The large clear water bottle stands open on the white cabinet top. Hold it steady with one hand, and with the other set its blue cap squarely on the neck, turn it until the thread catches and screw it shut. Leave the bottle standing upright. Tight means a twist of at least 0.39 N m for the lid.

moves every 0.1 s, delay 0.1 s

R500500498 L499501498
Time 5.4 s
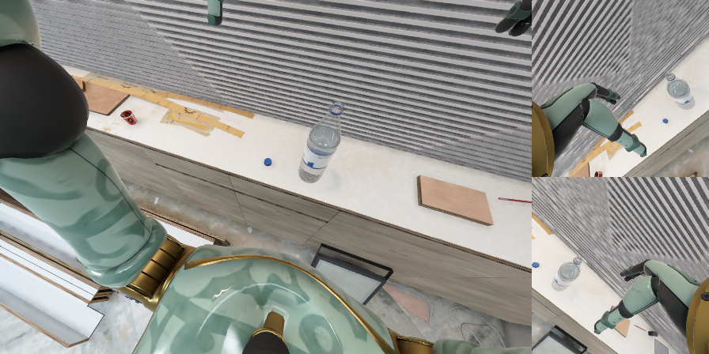C561 R561522292500600500535500594081t513490603i518589604m503590605e563522238 L496520315500600500465500406081t513510603i518411604m503411605e464521272

Rt500499500i500502500
R499501499t500493497i500508496m500505498
Rt499487493i500515491m500512493
Rt500483489i500517489m500517489 L500500499
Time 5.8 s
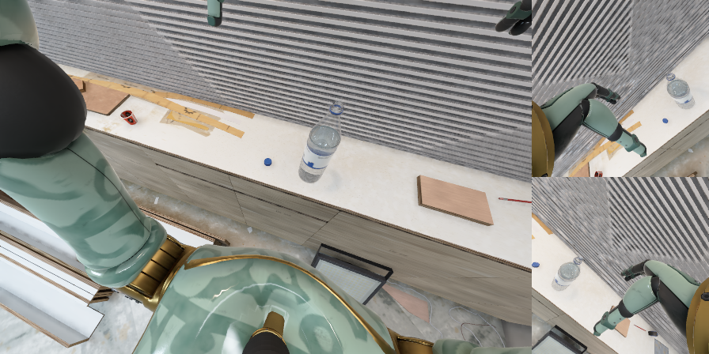C561 R561522292500600500535500594081t512486602i518592603m503592604e563522238 L496520315500600500465500406081t513510603i518411604m503411605e463521272

Rt499486489i500516488m500516488
Rt499491492
Ri500506493
Rt501498498i500502497
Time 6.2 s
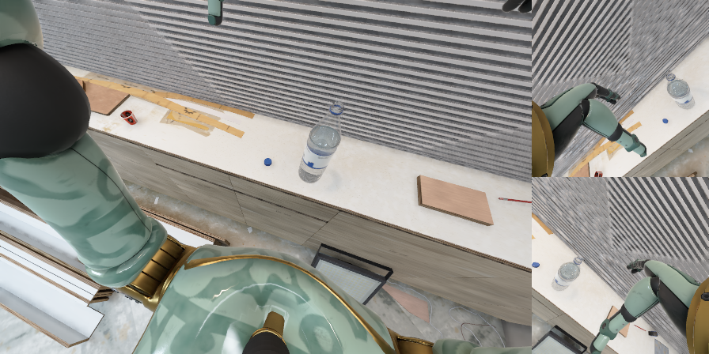C561 R561522292500600500535500594081t511470590i518608592m503610592e563522238 L496520315500600500465500406081t513510603i518411604m503411605e464521272

hold
hold
Li501500500
Lm501500500
Li502500500m502500500
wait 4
R500501499 L499502499t500499500i500501500m500501500
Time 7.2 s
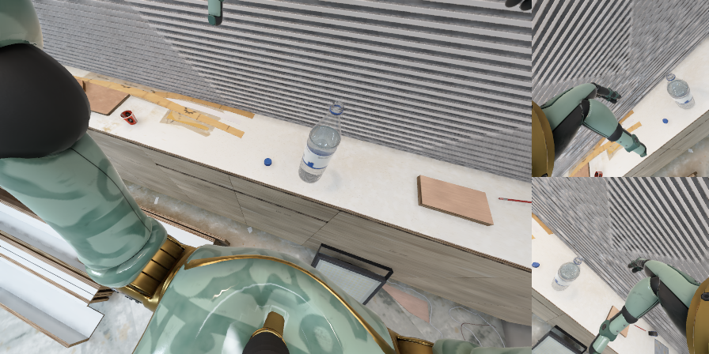C561 R561522292500600500535500594081t513469589i518610590m503610591e563522238 L497520315500600500465500406081t513510603i520411604m505411605e464521272

R504507501503501503500 L500509502t500491501i500512501m500509500
R509514504505503506500 L502519506t500488501i500515501m500512500
R514521508508504510500 L504531511t500485501i500513500m500512500
R518528511510505513500 L505539514t500495500i500504500m500510500e471512518
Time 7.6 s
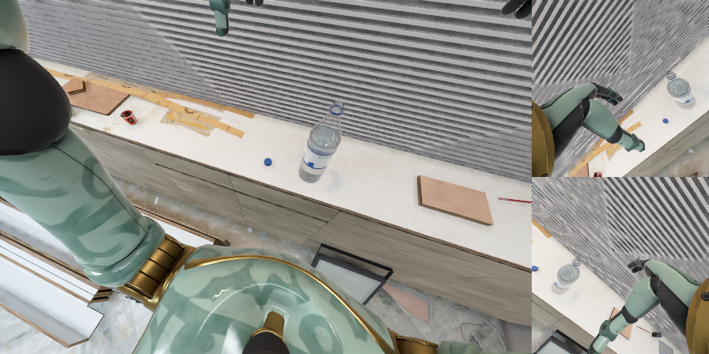C561 R563525293496600504537498593081t513469589i518610590m503610591e570523236 L497524317499600500465500406071t513503604i520422605m505418605e459521273

R519531512511506514500 L505542515t500495500i500503500m500505500e475515523
R518532512511506514500 L505543515t500498500i500501500m500501500e481516522
R517532511511506513500 L504543515t500488500i500507500m500503500e486517520
R516532511512506513500 L503542514t500498500i500501500m500502500
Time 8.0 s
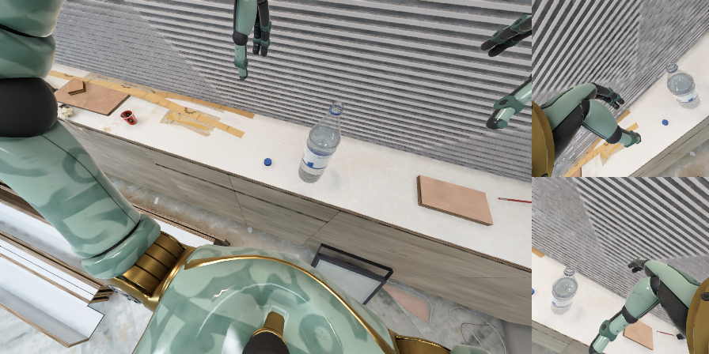C561 R570538300477595521546492589081t513469589i518610590m503610591e587533229 L499543324499600500465500406056t513495605i520427605m505426605e447527281

R514533511512506514500 L503542513t500489499i500506500m500507499
R513534510511506514500 L503543513t500504500i500498500m500501500
R513534511511506513500 L503543514t500504500m500499500
R512534512511505513500 L503543514
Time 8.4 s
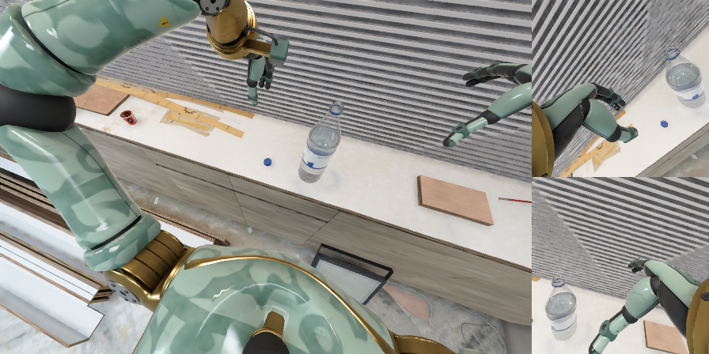C561 R576553306461583540556487582081t513469589i518610590m503610591e598546222 L501561330499600500465500406043t513487604i520432605m505431605e443533287

R510535512511505513500 L503544514
R509536511511506513500 L503544514
R506537511511506514500 L502543513
R503537510511506514500 L502543512
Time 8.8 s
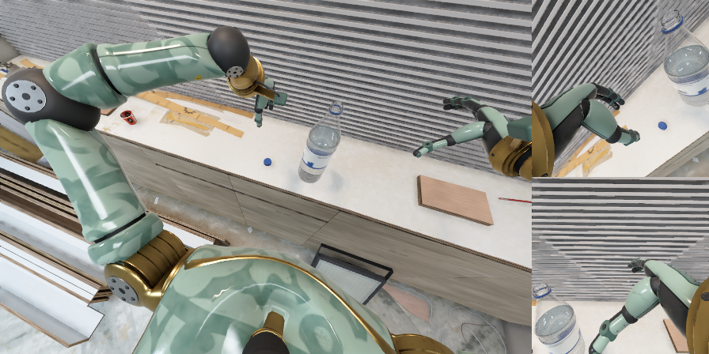C561 R581568312450566556565486574081t513469589i518610590m503610591e603559218 L503581337499600500465500406052t513493605i520429605m505429605e443538293

R499537508511506513500 L502543511500501499500
R495536507510506512500 L502542510
R489535506510506512500 L501541510
R484533504510506512500 L501541509501500500500
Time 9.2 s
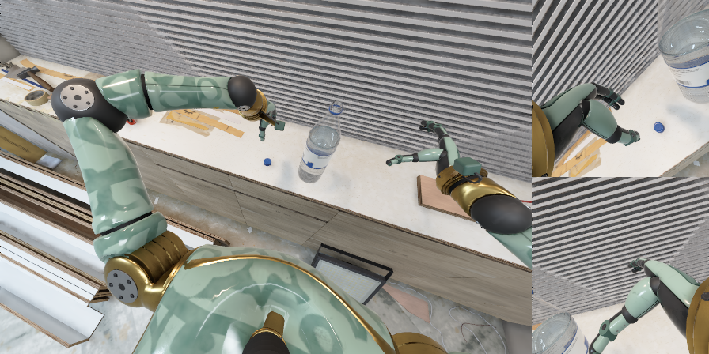C561 R581584317444544570574489566081t513469589i518610590m503610591e605568217 L505600342500600500464500407052t513493605i520429605m505429605e445545299

R478529502511505513500 L501542508
R472525499512505514500 L501543508
R466521495512506514500e496528525 L500540506
R463516493511506513500e492531528 L500534504
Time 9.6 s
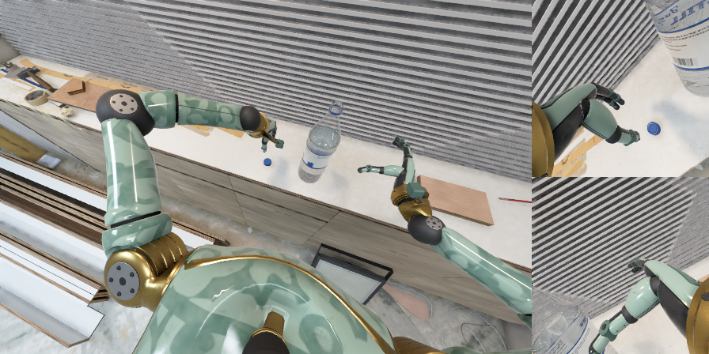C561 R573596318444521580581494558081t513469589i518610590m503610591e605578224 L506619347500600500464500407052t513493605i520429605m505429605e450553304

R466510492509504511500 L500526502
R472506493505502507500 L499519501
R483503495502501503500 L499510499
R493501497501500500500 L499503499
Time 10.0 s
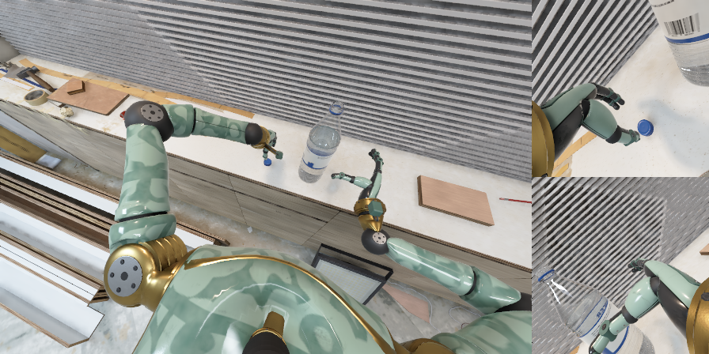C561 R559600315448501585585500552081t513469589i518610590m503610591e602589234 L507631348500600500464500407052t513493605i520429605m505429605e453559307

hold
hold
hold
hold
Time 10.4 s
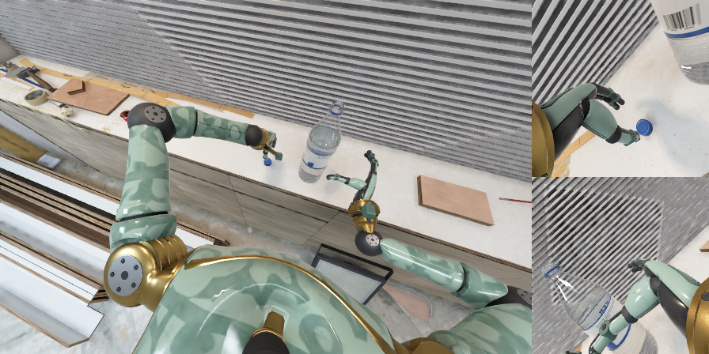C561 R557601315448500586586500552081t513469589i518610590m503610591e601590235 L507632349500600500464500407052t513493605i520429605m505429605e453560307

L499500498
R498500499 L498500497
hold
hold
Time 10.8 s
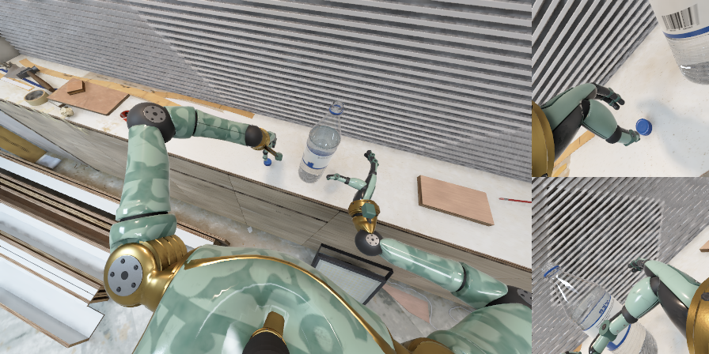C561 R557601315448500586586500552081t513469589i518610590m503610591e601590235 L507632348500600500464500407052t513493605i520429605m505429605e453560307

hold
R496500503t500504504i500494505m500494505 L499504498t500496500i500504500m500504500
R492500509t500511508i500488509m500488509 L498508498t500490500i500505500m500505500
R488500516t500511508 L498513498t500497500i500503500m500503500
R485500520t500506505i500498501m500499500 L498517498t501489498i500506499m500506499
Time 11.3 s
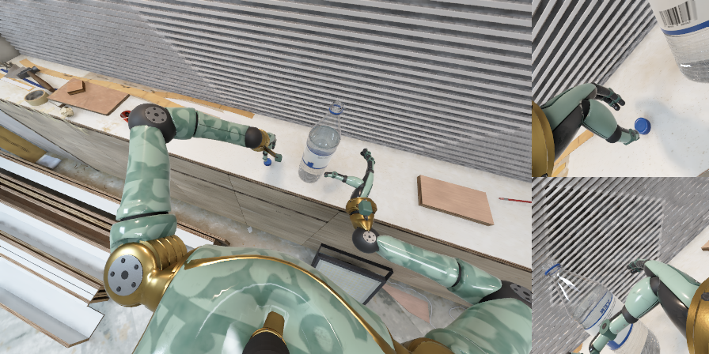C561 R556601317448500586586500552081t513473593i518605594m503605596e600590238 L507633348500600500464500407046t513490605i520432605m505431605e453561308

R484500522t500509505i500493503m500497500 L498518498t500502500i501500500m500501500
R484500521t500498498i500498501m500498501 L498517498i500499500
R487500518t500498499m500497503 L499514498m500498501
R490499514t500499499i500501500 L499512497t500502500
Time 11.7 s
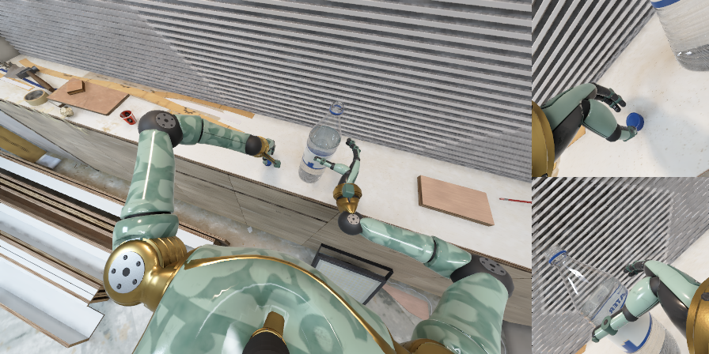C561 R549601327448500585585500552081t513482599i518596599m503600598e595592248 L506641348500600500464500407040t513486604i520434605m505434605e455565308

R492499510t500508503i500495502m500498500 L500509497m500499500
R495499507t501523507i500484505m500491502 L500506498
R498500503t500501501i500501500m500499501
R499500499t500506502i500498501m500497501 L500501498
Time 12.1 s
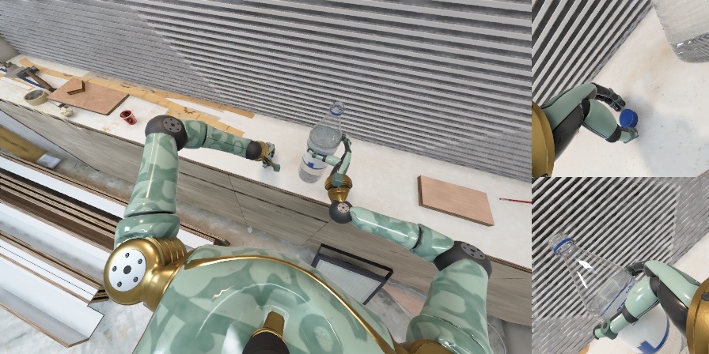C561 R546601333448500586586500552081t513488601i518591601m503596600e591592253 L506645348500600500464500407043t513488604i520433605m505433605e456568309

Rt500487495i500510496m500505499
Rt500491497i500506498
Rt500492497i500505498
hold
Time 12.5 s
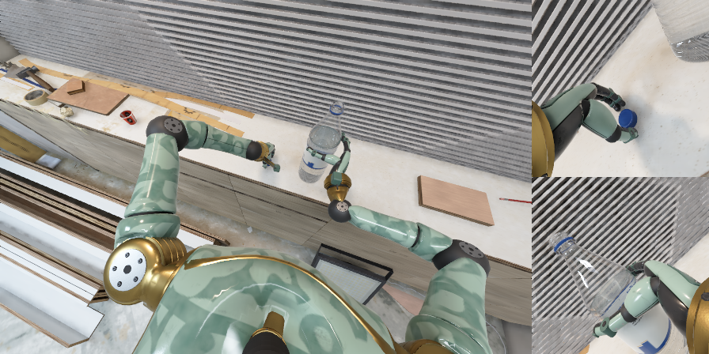C561 R546601333448500585585500552081t513483600i518597600m503597601e591592254 L506646348500600500464500407043t513488604i520433605m505433605e456568309

hold
R501499498
hold
R500500498
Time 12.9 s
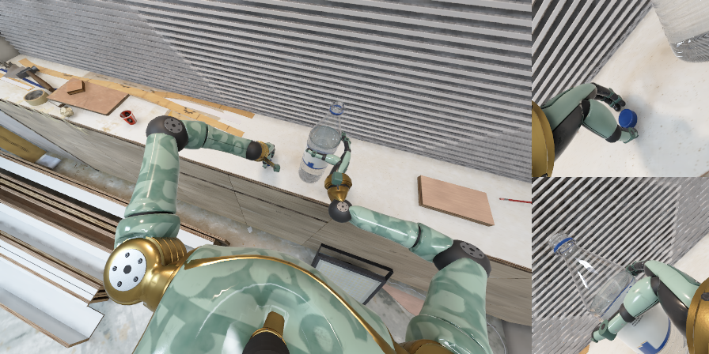C561 R546601333448500586586500552081t513481599i518598599m503598600e591592253 L506646348500600500464500407043t513488604i520433605m505433605e456568309

hold
L499500498
Rt500506503i500495503m500495503 Lt500491500i500508500m500508500
R499499500 Lt500488500i500512500m500512500
Ri500495503m500495503 Lt500489500i500512500m500512500
R500500499i500495503m500495503 Lt501491498i500504499m500504498
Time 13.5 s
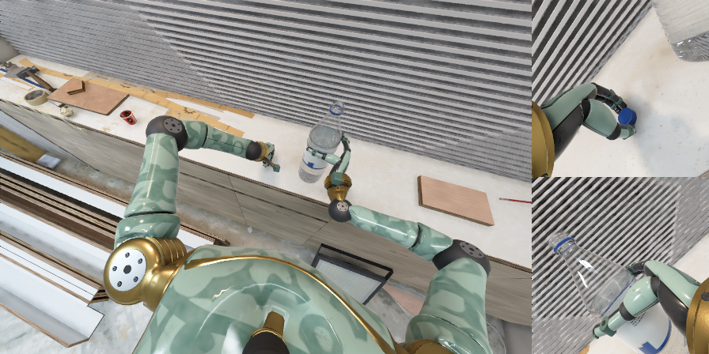C561 R546601333448500585585500552081t513486601i518594602m503594603e591592254 L506646348500600500464500407027t513481605i520441605m505441605e456568309

Rt500504502i500495503m500495502 Lt502477492i499509497m500508496
Ri500495502m500495501 Lt504464484i498516494m499514493
Rt500504501i500499500m500495500 Lt504465483i497519494m499516493
Rt500501500m500494500 Lt504465483i497521493m499519492
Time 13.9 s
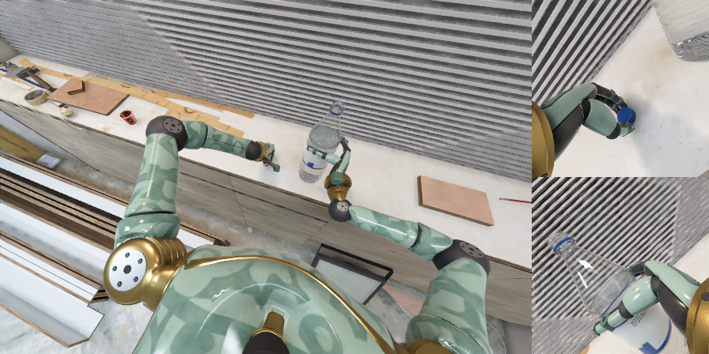C561 R546601333448500585585500552081t513488603i518590604m503588605e591592254 L506646348500600500464500407023t513477604i521441605m505442605e455568309

Ri500501500m500494500
Rt500507502i500496501m500497501 Le499504500
Rt500524504i500485503m500492501 Le494511500
Rt501540502i499476504m500487501 Le493514500
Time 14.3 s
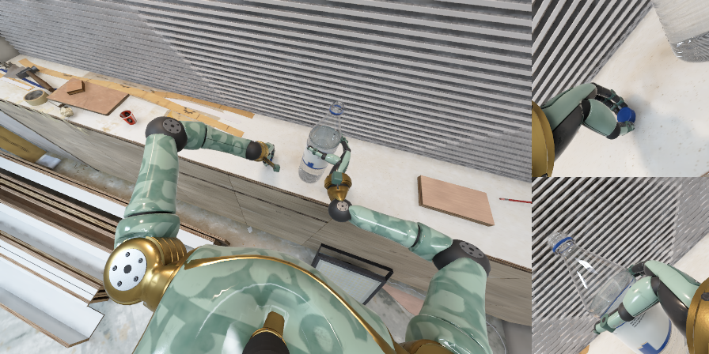C561 R546601333448500585585500552081t513490603i518588604m503586605e591592253 L506646347500600500464500407022t513477604i521442605m504442605e455569309

Rt502543500i499475503m500484500 Le493515500
Rt502546499i499470503m500478499 L499497498t504467484i497519493m501517493e495510500
Ri500468502m500477498 L499490498e496500499
L500482498t504468485e497492499
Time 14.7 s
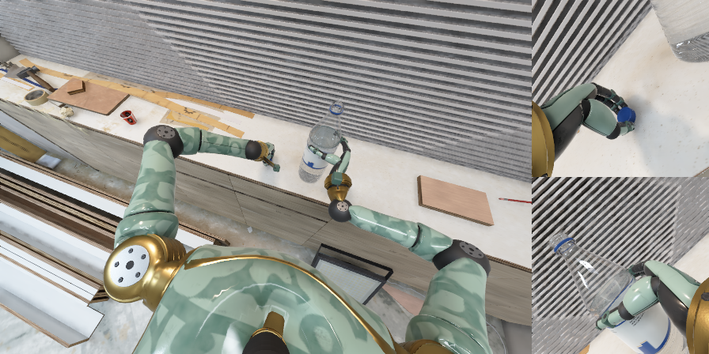C561 R546601333448500585585500552081t512494604i517587604m503586605e591592254 L506645347500600500464500407023t513477604i521442605m505442605e451574309

L501473497i496519494m499517493e498486499
L502465496t504468486i496518494e497482498
L504457494t504469486m499516493
L505452491500499500500
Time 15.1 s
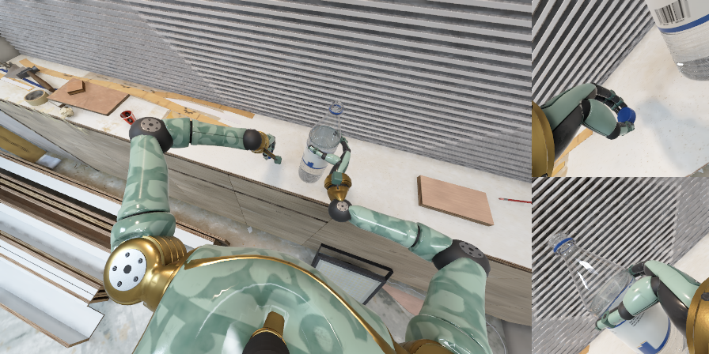C561 R546601333448500585585500552081t513493604i518587605m503585605e591592254 L507631347500600500464501407023t513477604i520441605m505442605e448568308

L507451488499496500500
R500498499 L508452486499493500500
R500494499 L509453485500491500500t503468485i498519493m499517493
R499488499 L510453484500489500500e514478494
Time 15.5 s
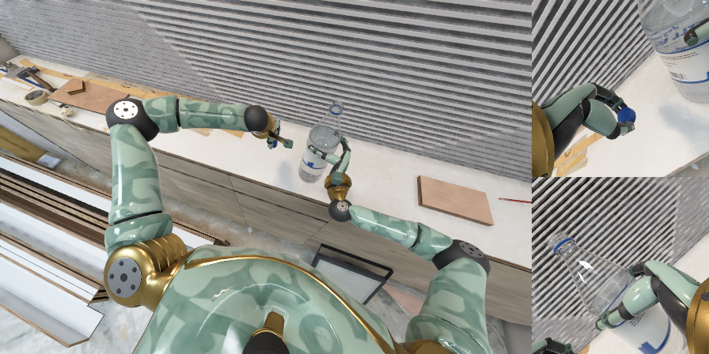C561 R546601333448500585585500552081t512493604i517587605m503585605e591592254 L510610342500600500471500404023t513477604i520441605m505442605e448556305

R497482497 L510452483500488500500e517478493
R493480494501501500500 L509452481500489500500e519478492
R485485490t510545499i500470503 L509452479500489500500
R482493490 L509453480500489500500
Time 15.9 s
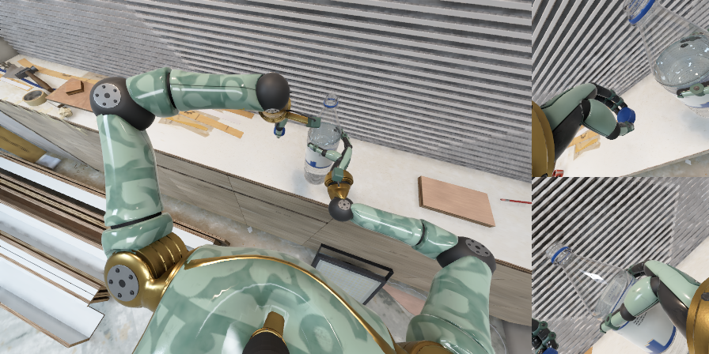C561 R543595331449500586586500551080t506494603i517586605m502586605e590590253 L514589334500600500488500401023t512477604i520442605m504443605e453545299

R486502493t512545499 L510454483500489500500
R492507496 L514456486500489500500
R497507498e496509500 L523459488500489500500
R500506499e497508499 L523469490500491500500
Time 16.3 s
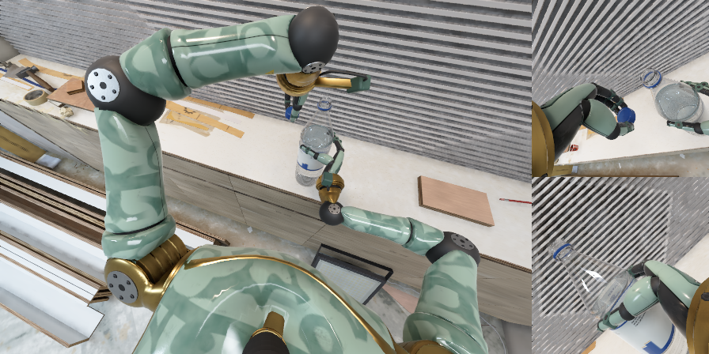C561 R539597330449500586586500551081t510493604i517587605m502586605e588591257 L519571329500600500503500400023t512477604i520442605m504443605e464536294

R501505498e498503500 L513486493
R500504496 L509496498500498500500
R498502496 L519498501500495500500
R499502496 L527499502501493500500
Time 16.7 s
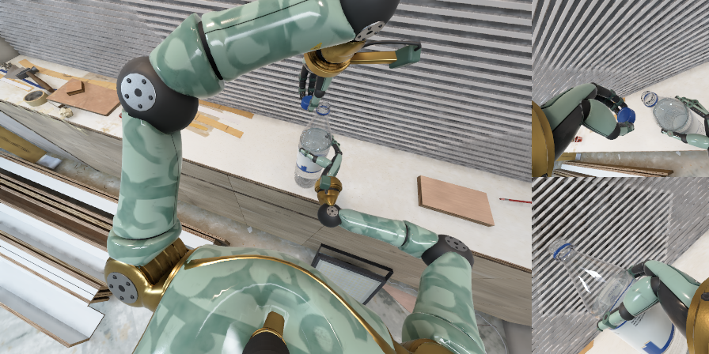C561 R539600330449499586586500551081t511493604i517587605m502586605e587594256 L527562327500600499513499401023t512477604i520442605m504443605e475533289

R501502495 L527503502501495500500
R502503494 L521508501501497500500
R502503494499501500500 L511510501501499499500
R499503496 L502509501
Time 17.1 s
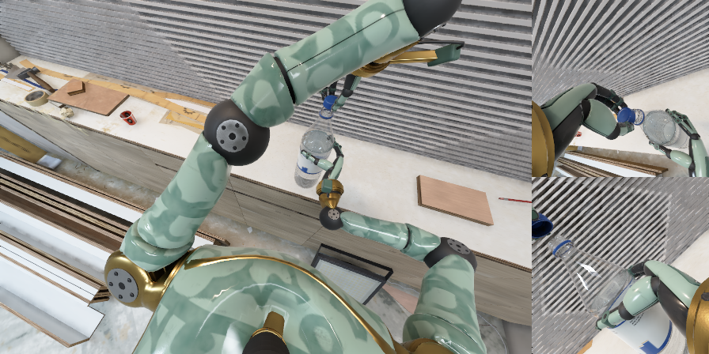C561 R540601329449499586586500551081t513493604i518587605m503586605e587595255 L539564328499600500520500402023t512477604i520442605m504443605e494540283

L496505500
R496501500
Ri497469503m500478499
hold
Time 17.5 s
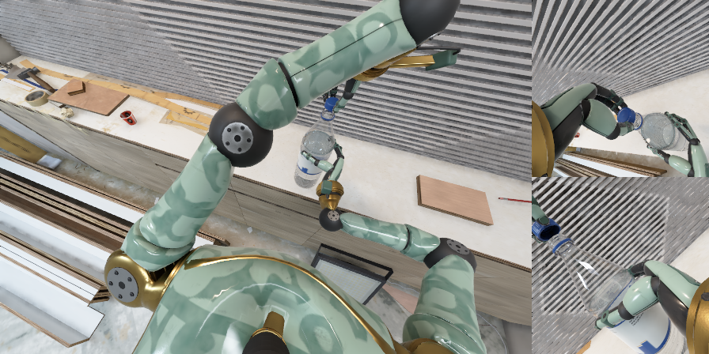C561 R540601328450500587587499550081t514493604i519587605m504586605e588595255 L540565329500600500520500402023t512477604i520442605m504443605e496542284

hold
hold
L496502499
L495503500
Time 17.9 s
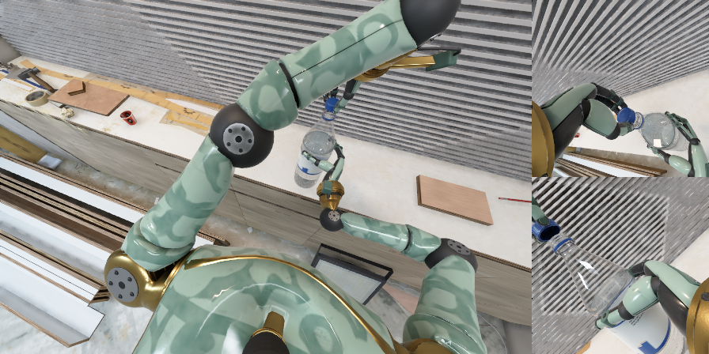C561 R540601328450500587587499550081t514493604i517588605m503586605e588595255 L540565329500600500520500402023t512477604i520442605m504443605e495542284

L495504499
L495505498
Rt503544499 L496505498
L496505498
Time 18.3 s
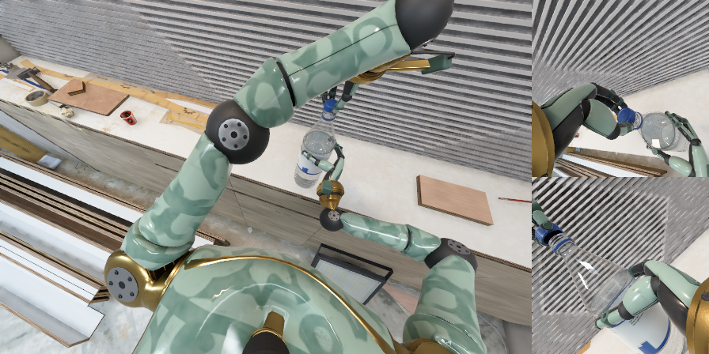C561 R541601328450500587587499550081t514493604i517588605m503586605e588595255 L540567330500600500520500402023t512477604i520442605m504443605e494542285

L496505498
L496505498
L496505498
L497506498
